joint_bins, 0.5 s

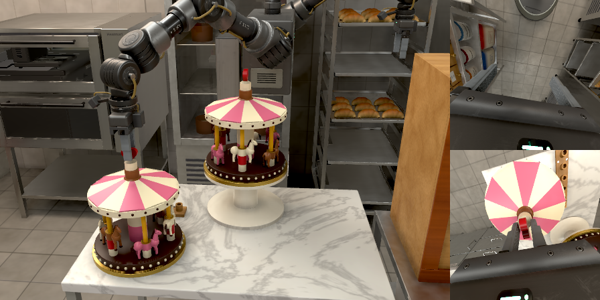R joints 40 134 -142 65 5 57 57, -260 -776 293, 0 0 -100, -5 100 0, 24. L joints 131 -10 -115 70 -74 48 168, 527 -25 416, 0 0 -100, 0 100 0, 110. Torso joints 879. Base. Camera 162 -1761 755, -16 90 -40, 99 16 -2

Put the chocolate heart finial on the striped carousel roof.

114 135 142 119 127 149 131 55 128 128 128 128 128 128 128 255 128 128 128 128
